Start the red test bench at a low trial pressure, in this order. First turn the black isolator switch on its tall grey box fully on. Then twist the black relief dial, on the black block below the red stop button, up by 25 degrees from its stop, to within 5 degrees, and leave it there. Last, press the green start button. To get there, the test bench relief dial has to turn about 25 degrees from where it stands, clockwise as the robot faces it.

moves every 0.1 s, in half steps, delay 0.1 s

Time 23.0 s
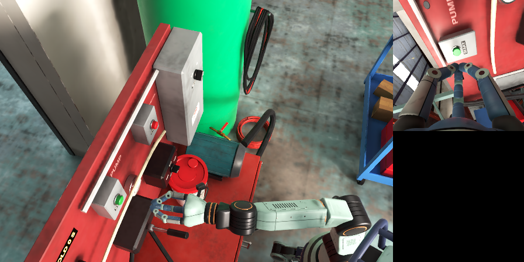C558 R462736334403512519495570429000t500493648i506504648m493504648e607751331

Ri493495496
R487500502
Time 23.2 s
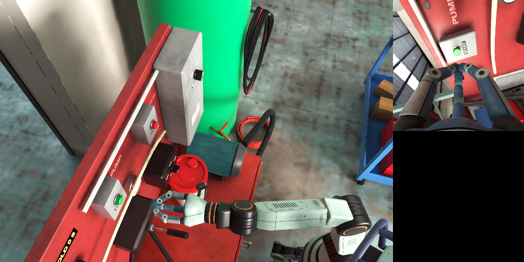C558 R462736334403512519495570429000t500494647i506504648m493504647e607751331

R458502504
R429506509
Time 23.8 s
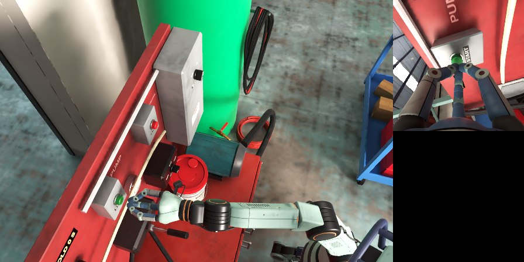C558 R441738338403513519495570429000t500494647i506505648m493505647e584761329

R469500510
R478500507t500504498
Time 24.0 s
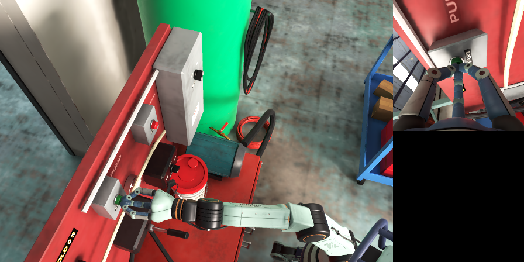C558 R438738338403513519495570429000t500494647i506505648m493505647e581763329

Rt500506497i491493494m509494495
Rt500514492i480487486m519488487
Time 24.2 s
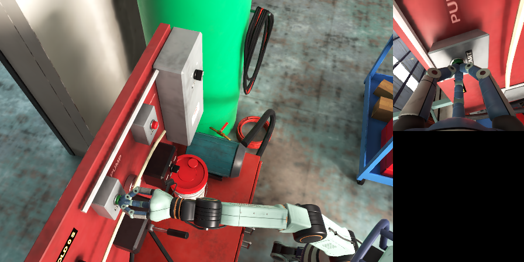C558 R438737339403513519495570429000t500495646i506506647m493505647e578764329

Rt500522486i471481476m528483477
Rt500522485i471481475m528482476
R498504499t500522485i471480475
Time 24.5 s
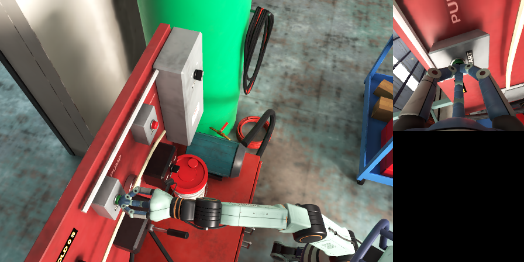C558 R438737339403512519495570429000t500496646i505506647m494505647e578764329

R522504491m528483476
R555504481t500519488i475483479m525485480
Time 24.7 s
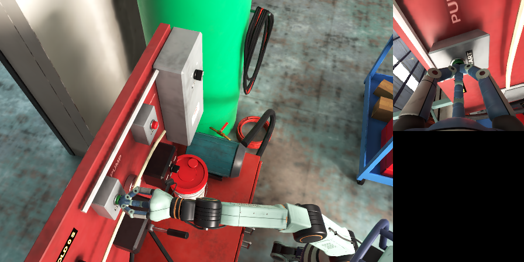C558 R438737339403512519495570429000t500496646i504505647m494504646e579764329

R586500473t500498497i495494493m506496493
R595500470t500475502i520509500m480511500
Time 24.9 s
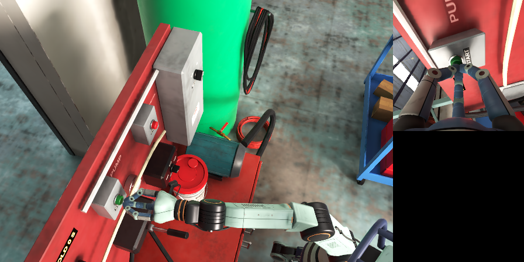C558 R443738337403512519495570429000t500496646i504505647m494504646e587759329

R586502471t500465501i532517500m470517500
R570502476t500471501m471517502
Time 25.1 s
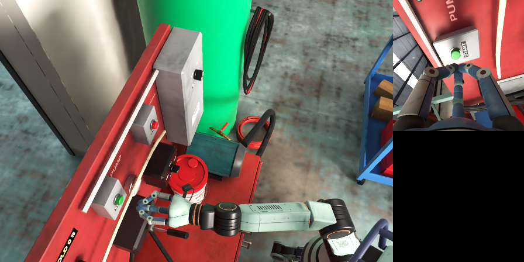C558 R454737334402511519494570429003t500489645i507504645m491504644e599754330

R553502482t500483499
R531502490
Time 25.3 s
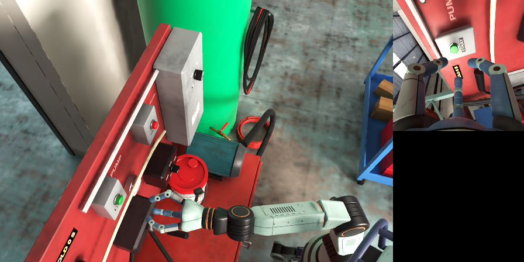C558 R463737330402511519494570429060t500462647i532519647m467519647e610750331

hold
hold
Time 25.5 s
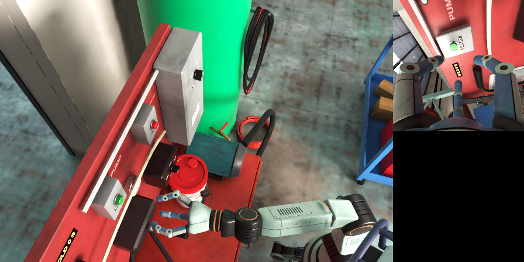C558 R466737330403511519494570429067t500458646i536521647m463521646e611750331

Rt500499500i501500500
hold
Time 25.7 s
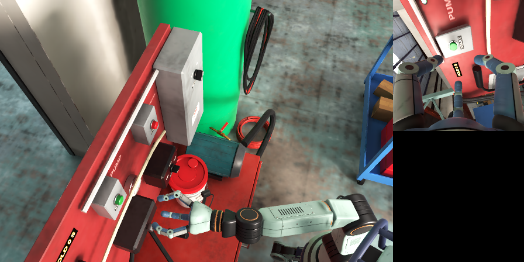C558 R466738329403512519495570429069t500458646i537521647m463521646e611750331

R502500501
hold
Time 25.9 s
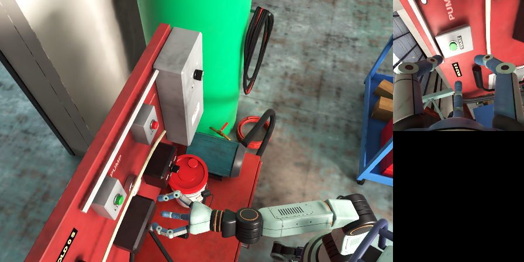C558 R466738329403512519495570429069t500457646i537521647m463521646e611750331

R500500500
hold
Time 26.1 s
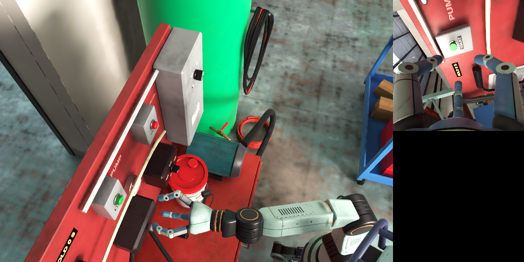C558 R466738329403512519495570429070t500457646i537521647m463521646e611750331

hold
hold
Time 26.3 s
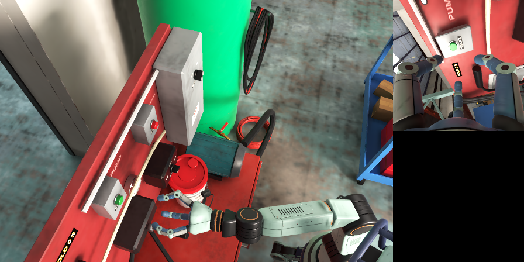C558 R466738329403512519495570429070t500457646i537521647m463521646e611750331

hold
hold
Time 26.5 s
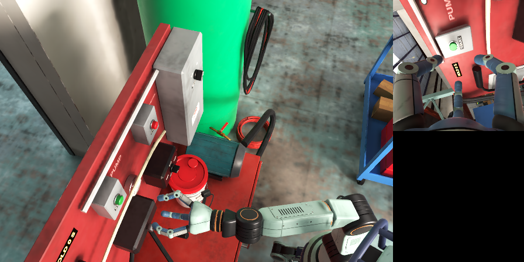C558 R466738329403512519495570429070t500457646i537521647m463521646e611750331

done
